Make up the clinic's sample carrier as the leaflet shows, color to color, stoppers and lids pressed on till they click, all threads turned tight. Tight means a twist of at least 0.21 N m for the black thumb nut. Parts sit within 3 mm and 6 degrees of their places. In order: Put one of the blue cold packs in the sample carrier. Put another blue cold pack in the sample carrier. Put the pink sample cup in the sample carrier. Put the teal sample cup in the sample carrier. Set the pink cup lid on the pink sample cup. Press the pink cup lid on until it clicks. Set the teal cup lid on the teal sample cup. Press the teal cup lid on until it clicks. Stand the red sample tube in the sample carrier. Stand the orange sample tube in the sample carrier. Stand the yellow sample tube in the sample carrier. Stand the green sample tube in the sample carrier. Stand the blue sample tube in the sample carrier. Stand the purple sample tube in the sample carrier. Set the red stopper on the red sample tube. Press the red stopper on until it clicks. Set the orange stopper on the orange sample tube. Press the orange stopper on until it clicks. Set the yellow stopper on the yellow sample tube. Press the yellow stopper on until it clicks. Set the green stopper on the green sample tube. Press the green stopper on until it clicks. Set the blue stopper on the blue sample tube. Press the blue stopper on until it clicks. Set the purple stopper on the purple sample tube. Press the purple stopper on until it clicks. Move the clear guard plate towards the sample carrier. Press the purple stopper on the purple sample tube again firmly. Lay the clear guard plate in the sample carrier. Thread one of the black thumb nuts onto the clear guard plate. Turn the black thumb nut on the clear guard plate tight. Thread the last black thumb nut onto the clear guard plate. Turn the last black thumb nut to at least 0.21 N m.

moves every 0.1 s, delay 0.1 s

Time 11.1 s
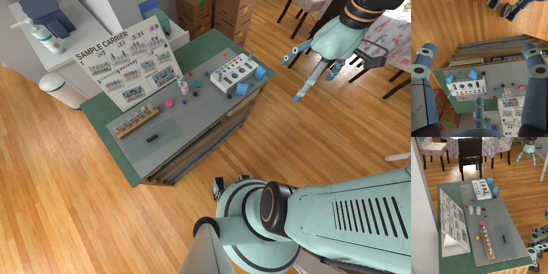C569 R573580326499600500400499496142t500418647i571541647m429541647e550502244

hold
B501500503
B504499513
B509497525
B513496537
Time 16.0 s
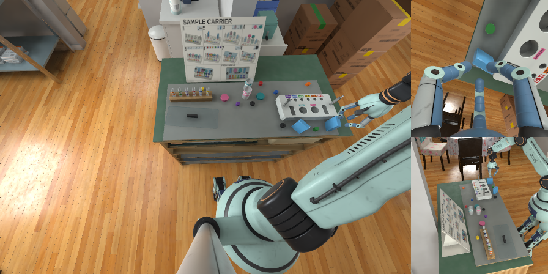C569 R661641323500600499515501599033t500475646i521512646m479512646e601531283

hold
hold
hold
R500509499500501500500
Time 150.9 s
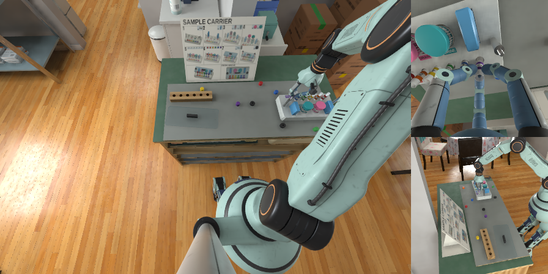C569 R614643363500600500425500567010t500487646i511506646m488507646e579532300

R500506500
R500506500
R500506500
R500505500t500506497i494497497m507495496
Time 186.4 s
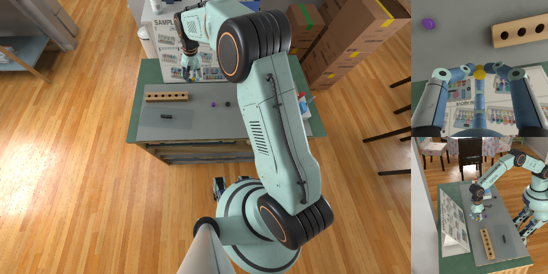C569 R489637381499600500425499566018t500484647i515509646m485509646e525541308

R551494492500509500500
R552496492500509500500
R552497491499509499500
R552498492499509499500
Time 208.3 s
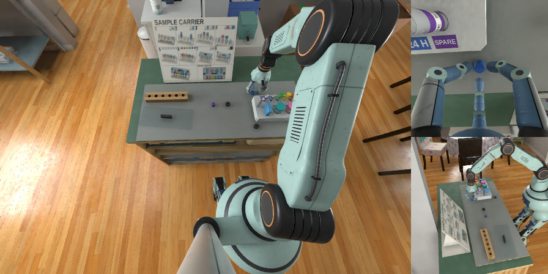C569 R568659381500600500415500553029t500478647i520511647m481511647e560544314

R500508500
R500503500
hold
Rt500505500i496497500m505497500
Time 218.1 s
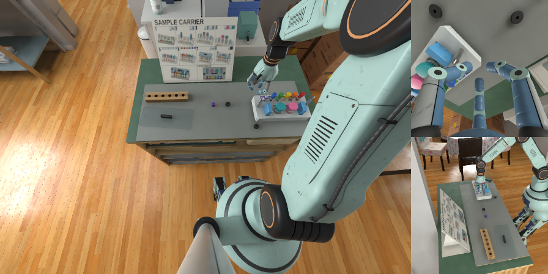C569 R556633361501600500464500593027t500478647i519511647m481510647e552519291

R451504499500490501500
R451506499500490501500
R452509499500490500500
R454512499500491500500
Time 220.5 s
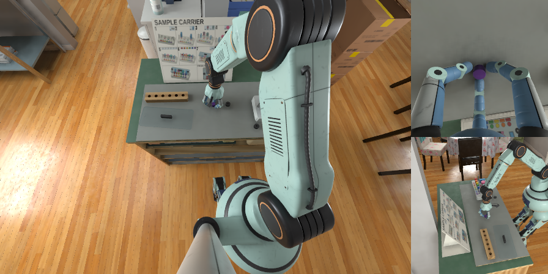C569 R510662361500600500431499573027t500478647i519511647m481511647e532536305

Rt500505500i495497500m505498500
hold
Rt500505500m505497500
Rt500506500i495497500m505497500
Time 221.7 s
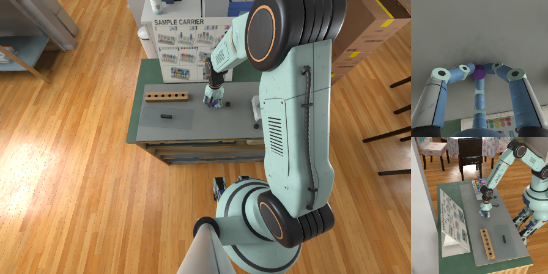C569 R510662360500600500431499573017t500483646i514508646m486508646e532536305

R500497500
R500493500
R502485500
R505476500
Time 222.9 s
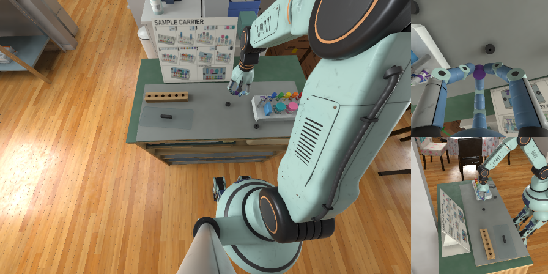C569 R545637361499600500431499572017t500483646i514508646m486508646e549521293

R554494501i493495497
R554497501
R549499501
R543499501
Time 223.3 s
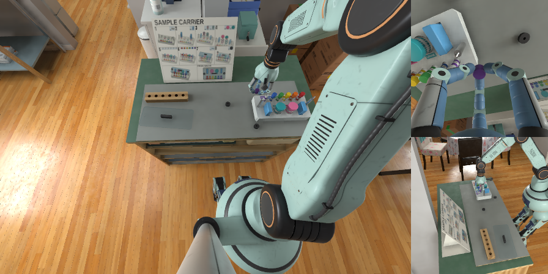C569 R568635361499600500431499572017t500483646i515508647m486508646e558521292

R533499501
R524500501
R513500501
hold
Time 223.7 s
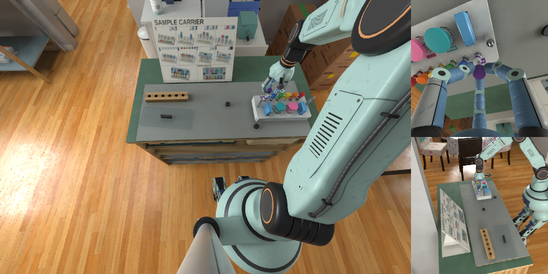C569 R579635362499600500431499572017t500483646i515508647m486508646e562522293

hold
hold
hold
R500502500
R500503499
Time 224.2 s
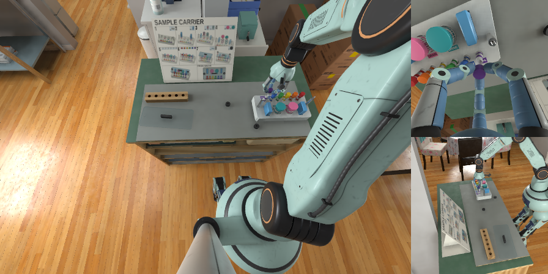C569 R579635362500600500431500572017t500483646i515508647m486508646e562522293

R499503499
R499503500
R500504500
R500505500
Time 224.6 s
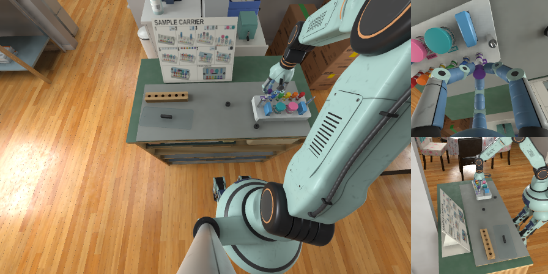C569 R579636362500600500431500572017t500483646i515508647m486508646e562522294

R500505500
R500505500
R500505500
R500506500i492495496m507496497
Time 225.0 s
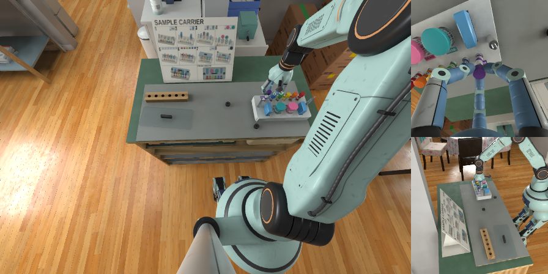C569 R579639362500600500431500572017t500483646i515508647m486508646e562523295

R500506500
R500506500
R500505500
R500505500
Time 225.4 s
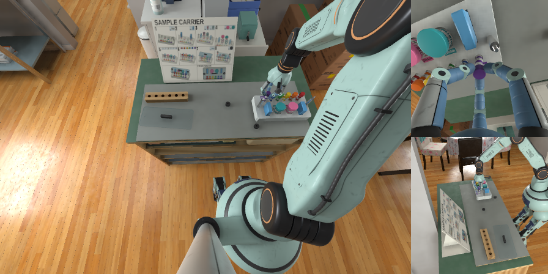C569 R579641362500600500431500572018t500483646i515508647m486509646e563524296

R500505500
R500505500
R500503500
hold
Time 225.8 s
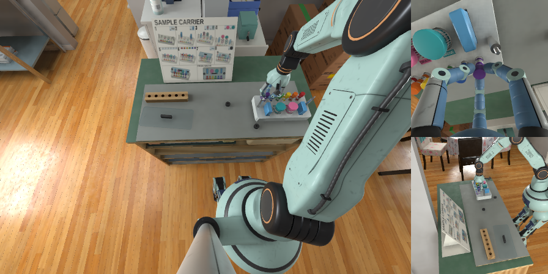C569 R579643362500600500431500572018t500483646i515508646m486509646e563525297

hold
R500501500t500503498i496498498m504497498
Rt500501500i499500500m501500500
Rt500498500i502501500m498501500
Rt500496500i504502500m496502500
Rt500496500m496502500
Ri503502500
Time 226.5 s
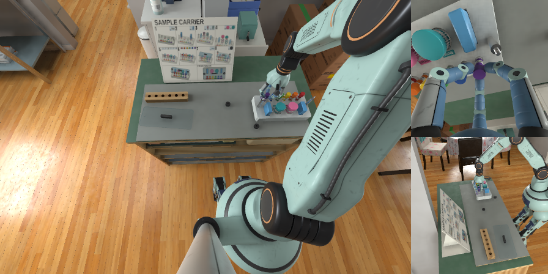C569 R579643362500600500431500573025t500479647i518510647m483510647e563525297

hold
hold
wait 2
R500493500
R500487500t500501500i499499500m501499500
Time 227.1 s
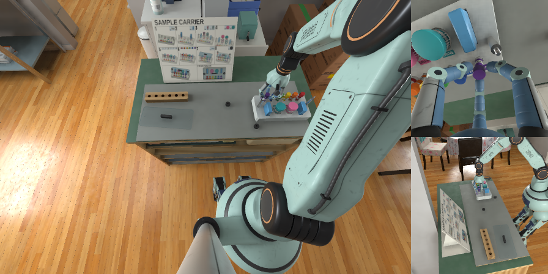C569 R579642362500600500431500572028t500478647i519511647m481511647e563524296

R500488500t500505499i494497498m506496498
R500492499t500501500i499500500m501499500
R500496500i499500500
Ri502501501
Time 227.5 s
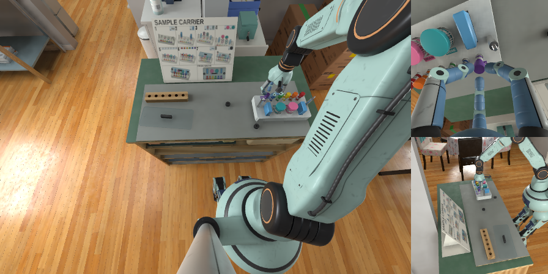C569 R579638362500600500431500572023t500480646i517510646m483510646e562523295

hold
Rt500505500i496498500m504497500
hold
Rt500505500i496497500m505497500
Rt500505500i496497500m505497500
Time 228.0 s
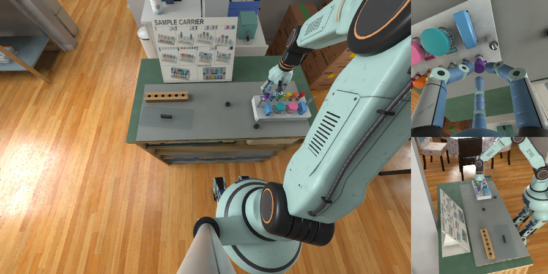C569 R579638362500600500431500572017t500484647i514509647m486508647e562523295

Rt500505500i496497500m505498500
Rt500505500i495497500m504498500
Rt500505497i493496496m508496496
Rt500501499i499499499m502499499
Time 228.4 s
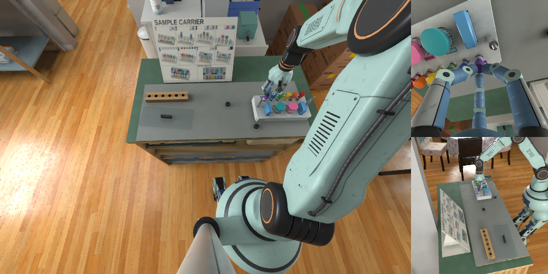C569 R579638362500600500431500572006t500489647i510506647m491506647e562523295

R500501500t500500501i500500501
R500504500i501501502
R500508500t500500501m499501501
R500510500
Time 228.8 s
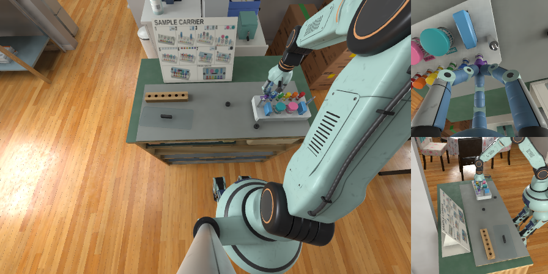C569 R579640362500600500431500572003t500490647i508505646m492504646e562523295

R500512499
R500513499m499501501
hold
Rm498501502
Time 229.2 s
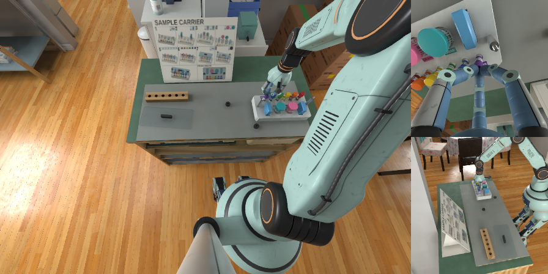C569 R579640362500600501431499572003t500489647i508505646m492504645e563524296

hold
R500512499i501501502
R500508500m498502503
R501502500t500495499i508505502m491506503
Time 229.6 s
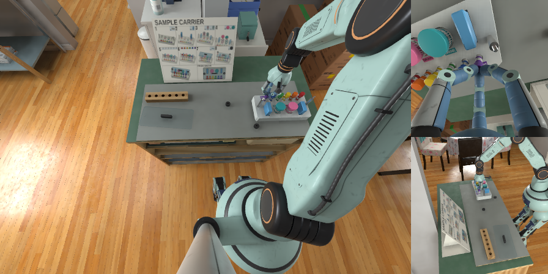C569 R579640362500600501431499572003t500489647i508505646m492504646e563523296

R501495500t500484499i517510501m481511502
R497486499500501500500m479512501
R482478497500504500500t500491500i509505499m488507499
R465477495500507500500i502501500m499501499
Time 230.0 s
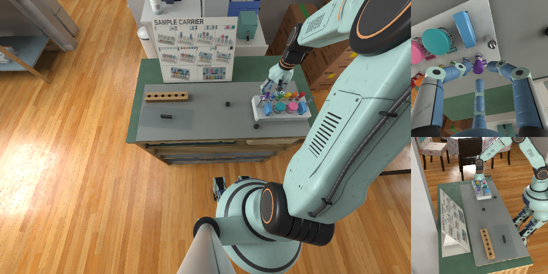C569 R575634361500600501433499574038t500475646i523513647m474515647e560521292

R453485493500509500500m504498500
R448494492500509500500i499499500m504498500
R447499492500509501500
R447500492500509501500
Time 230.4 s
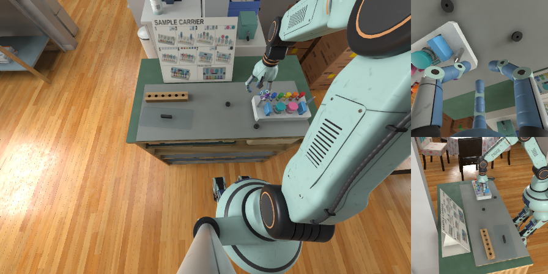C569 R553630358500600501444499583035t500475646i522513647m478513647e552517287

R447500492499508501500
R447500492500508501500
R447500492500509501500
R447500492500509501500
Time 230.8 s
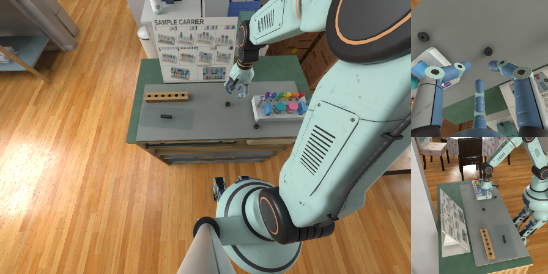C569 R530630354500600501456500590035t500475646i522513647m478513647e544516285

R447501492500509501500
R447501492500509501500
R446500493500509501500
R446500492500509501500
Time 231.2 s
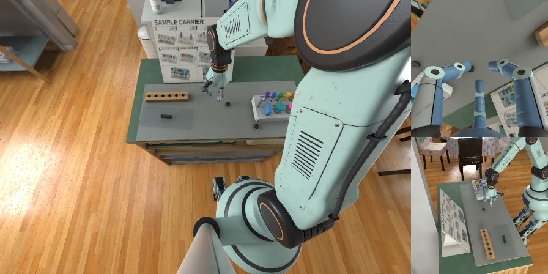C569 R506630351500600501468500595035t500475646i522513647m478513647e535518286

R446501492500509500500
R448502492500508500500
R448504492500508501500
R447505492500509501500
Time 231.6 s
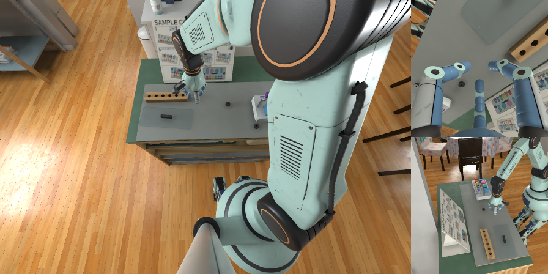C569 R483631347501600500481500598035t500475646i522513647m478513647e525522287

R448508493500509501500
R448512492500509501500
R450518492500509501500
R453523493500508501500
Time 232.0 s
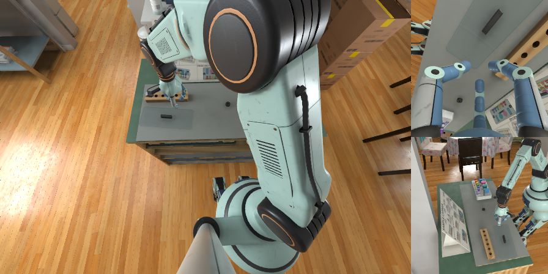C569 R460636343501600500495500600035t500475646i522513647m478513647e512530290

R462528495501508501500
R473532496501507501500
R486529498500505501500
R494522499500504501500
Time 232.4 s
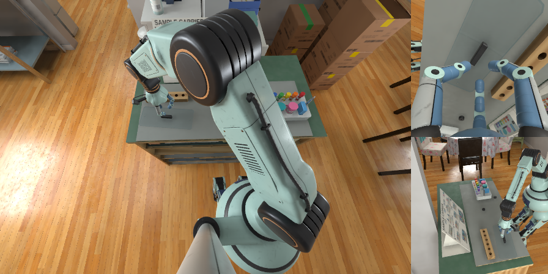C569 R447649342501600500506500600035t500475646i522513647m478513647e502540293

R498512500
hold
hold
hold
R501507500
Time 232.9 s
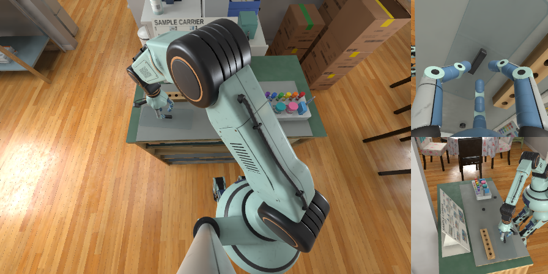C569 R446652342500600500508500600035t500475646i522513647m478513647e501542294

R501514499500501500500
R500517499
R500516500
R500512500
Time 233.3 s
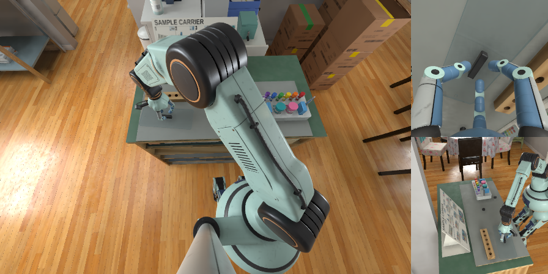C569 R447658341500600500508500600035t500475646i522513647m478513647e500545295

R500508500
R500505500
hold
hold
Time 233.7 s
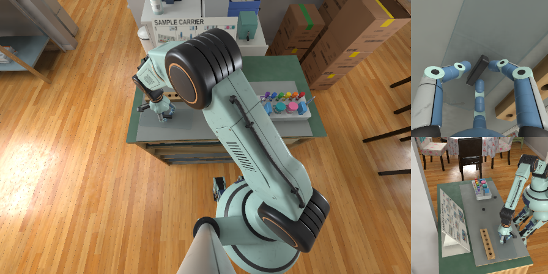C569 R447661342500600500508500600035t500475646i522513647m478513647e499546296

Rt500505501i495497500m506496500
Rt500511501i489494500m511493500
Rt500512500
Rt500504498i494497498m506496497
